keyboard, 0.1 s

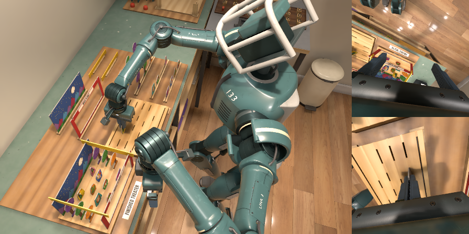R -191 966 645, 0 100 0, -96 0 26, 2. L -32 718 290, 0 100 0, -1 0 -100, 110. Base. Camera 1046, 3 81 58, 100 -4 0

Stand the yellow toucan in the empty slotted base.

R> f2 x2
